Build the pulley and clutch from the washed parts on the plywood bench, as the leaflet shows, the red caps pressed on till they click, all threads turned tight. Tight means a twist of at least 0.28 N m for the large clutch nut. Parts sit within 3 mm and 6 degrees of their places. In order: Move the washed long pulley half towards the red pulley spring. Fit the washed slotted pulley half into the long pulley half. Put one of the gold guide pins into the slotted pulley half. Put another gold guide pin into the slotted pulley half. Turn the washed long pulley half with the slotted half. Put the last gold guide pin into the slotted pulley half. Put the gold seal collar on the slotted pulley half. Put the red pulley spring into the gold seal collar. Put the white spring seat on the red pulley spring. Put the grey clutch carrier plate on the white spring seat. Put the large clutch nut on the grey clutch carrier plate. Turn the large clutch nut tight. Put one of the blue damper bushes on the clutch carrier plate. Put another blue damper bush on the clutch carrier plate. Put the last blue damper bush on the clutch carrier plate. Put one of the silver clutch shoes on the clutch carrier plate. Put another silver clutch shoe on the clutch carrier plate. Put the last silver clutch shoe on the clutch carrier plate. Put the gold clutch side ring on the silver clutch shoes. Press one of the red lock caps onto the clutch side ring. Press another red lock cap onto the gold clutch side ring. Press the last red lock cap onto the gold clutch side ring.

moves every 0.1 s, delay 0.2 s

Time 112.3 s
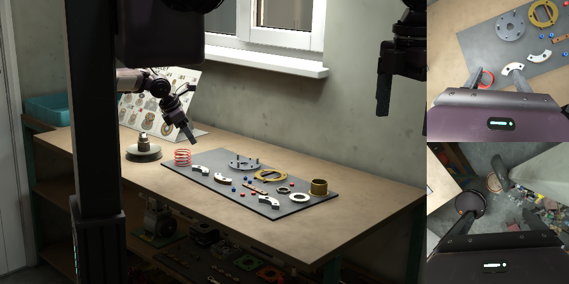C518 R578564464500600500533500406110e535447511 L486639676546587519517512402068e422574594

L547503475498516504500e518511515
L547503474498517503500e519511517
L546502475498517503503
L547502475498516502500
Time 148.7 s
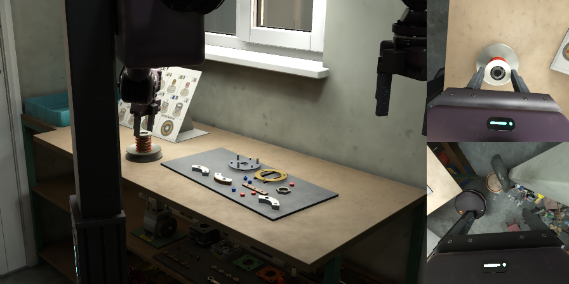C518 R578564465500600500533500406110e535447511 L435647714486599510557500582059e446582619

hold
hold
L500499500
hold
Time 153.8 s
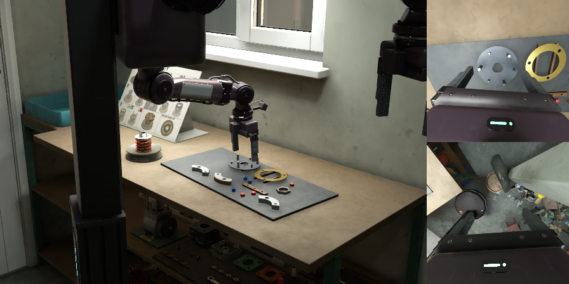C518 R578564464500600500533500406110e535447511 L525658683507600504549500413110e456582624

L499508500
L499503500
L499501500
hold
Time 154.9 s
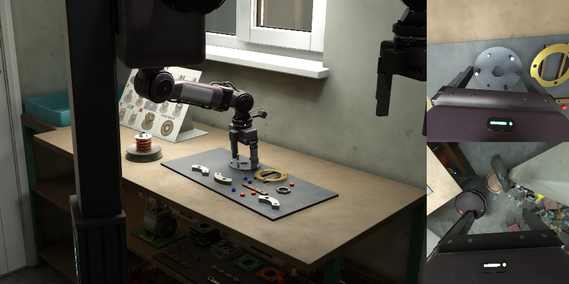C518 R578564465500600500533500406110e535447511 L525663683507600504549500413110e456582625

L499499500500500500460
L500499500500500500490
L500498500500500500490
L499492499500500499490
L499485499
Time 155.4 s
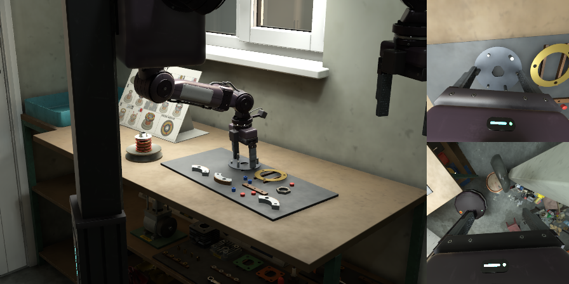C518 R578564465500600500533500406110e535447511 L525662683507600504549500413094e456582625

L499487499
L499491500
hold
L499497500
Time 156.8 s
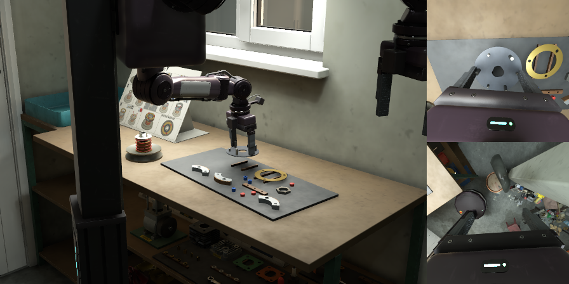C518 R578564465500600500533500406110e535447511 L522650684507600505557500418094e455583619

L450491515498467501500
L450491516498466501500
L450491516499466501500
L450490516500466501500
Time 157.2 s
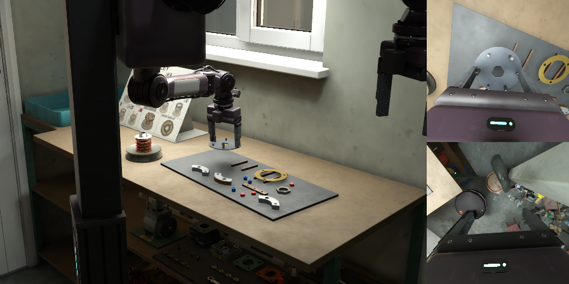C518 R578564465500600500533500406110e535447511 L503646691504600504587499451094e453583612

L450490516500465501500
L451491516500465501500
L450490516500466501500
L450490516500466501500
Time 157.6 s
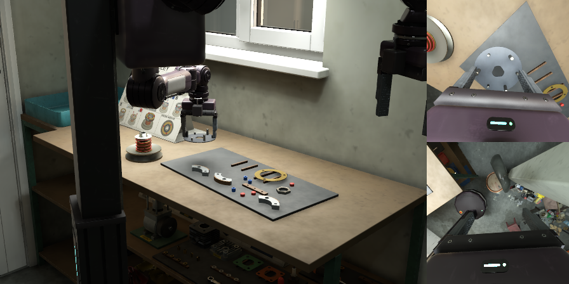C518 R578564465500600500533500406110e535447511 L481642698500600505600499502094e452583610

L450490516501466501500
L450491516501466502500
L450490516501466502500
L451491515502467501500
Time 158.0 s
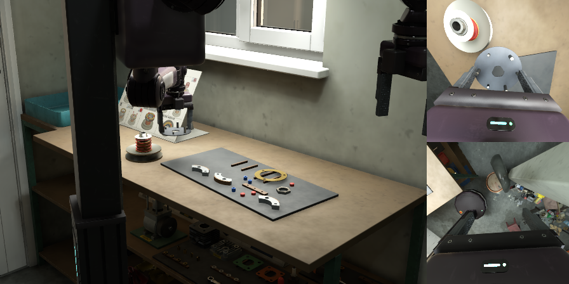C518 R578564465500600500533500406110e535447511 L460639705497600504585500552094e451583614

L458495513502471501500
L467500511502477501500
L478505506501486501500
L488508502501492501500
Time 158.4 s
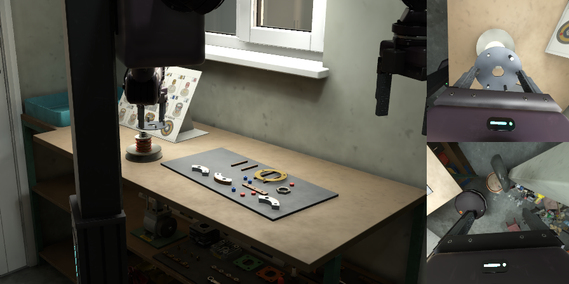C518 R578564465500600500533500406110e535447511 L440636712493600504552500585094e448582620

L495508501
L497507500500499500500
L499505500
L500503500
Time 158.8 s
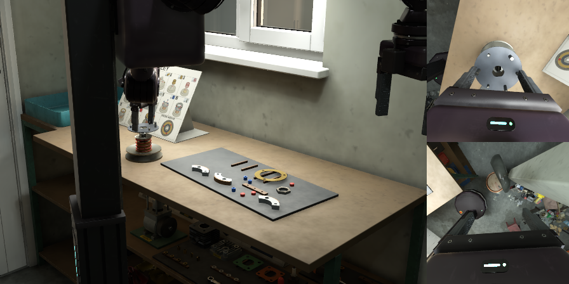C518 R578564465500600500533500406110e535447511 L435640713492600504542500591094e448582622

hold
hold
hold
L499499499
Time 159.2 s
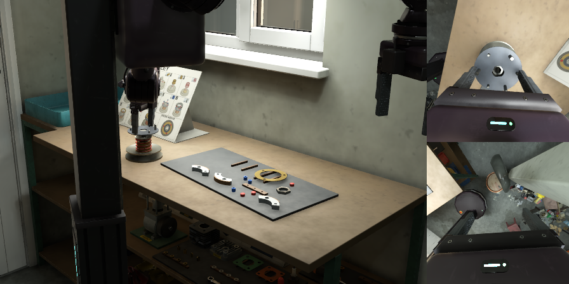C518 R578564465500600500533500406110e535447511 L435642713492600504542500591094e449582622

hold
L499502499
L499504499
L499505499
L499505499
L500503499
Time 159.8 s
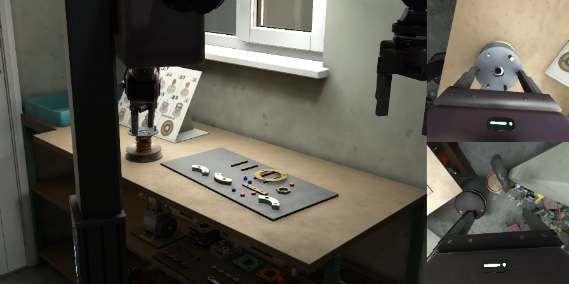C518 R578564465500600500533500406110e535447511 L435644713492600504542500591094e449582622

hold
L499499499
hold
hold
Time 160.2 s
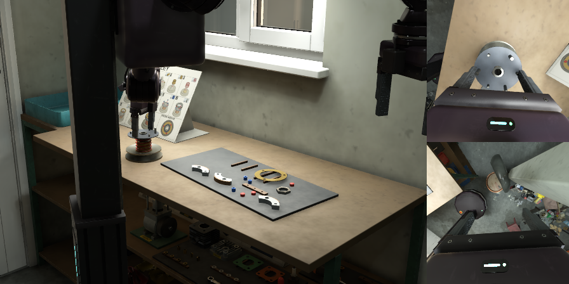C518 R578564465500600500533500406110e535447511 L435645713492600504542500591094e449582622

L499502499
L499506499500500500512
L499504499
hold
hold
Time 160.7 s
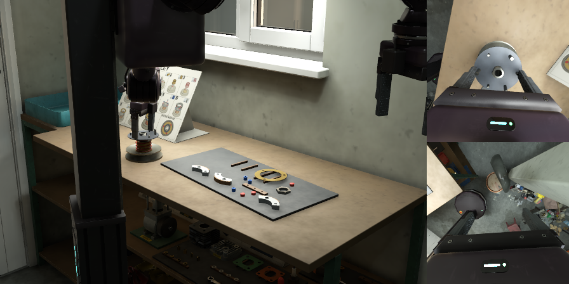C518 R578564465500600500533500406110e535447511 L435647713492600504542500591094e449582622

hold
hold
L500480499
L502462499500501500494
L505466498500502500500
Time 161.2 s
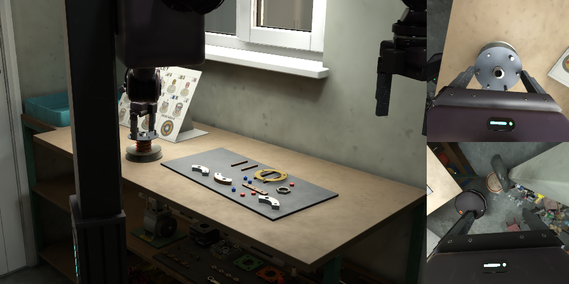C518 R578564465500600500533500406110e535447511 L435646713492600503542500591106e449582622

L510480496499504500480
L518488495499507500500
L528491494499511500470
L538493491498515499500
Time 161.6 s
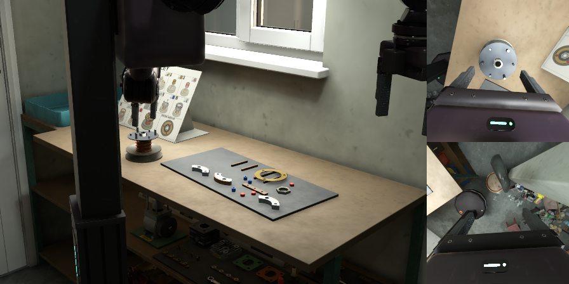C518 R578564465500600500533500406110e535447511 L439634712492600504546500589089e447582620

L545494488498518499485
L548495485498519500500
L548495483498519500500
L547496482498519499500e507501494
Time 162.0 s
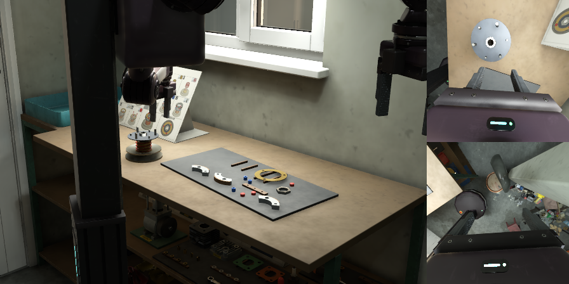C518 R578564465500600500533500406110e535447511 L457631708493600503566502575057e447583617

L547497481498519499500
L547498479498519499500
L545499478498519499500
L544501476498519499500
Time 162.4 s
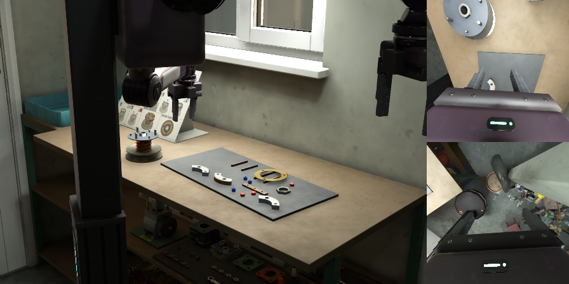C518 R578564465500600500533500406110e535447511 L478629700494600502585504552057e449583614

L543502474499519499500
L543503473499519499500
L542505472499519499500
L541506470499519499500
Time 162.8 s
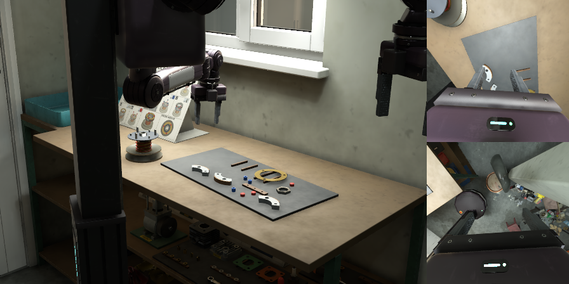C518 R578564465500600500533500406110e535447511 L498630689495600502597505525057e450583613

L538508469498518499500
L537509468498519499500
L537510467499519498500
L535512466499519498500
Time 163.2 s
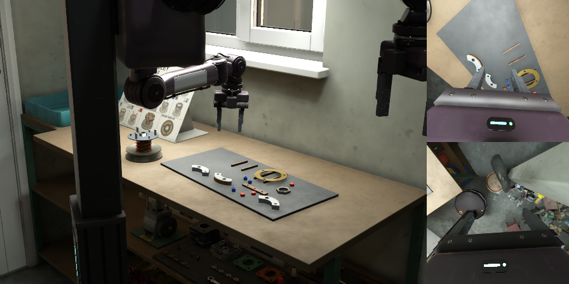C518 R578564464500600500533500406110e535447511 L516633675496600501600504497057e452583613

L533513464499518499500
L532514463499518499500
L530515463499519499500
L528516462499519499500
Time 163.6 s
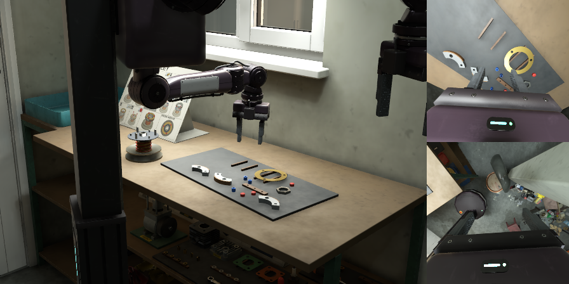C518 R578564464500600500533500406110e535447511 L531639659497600501595503468057e455583613

L527517461499519498500
L525518461499519498500
L523518462500518499500
L518521468500515499500
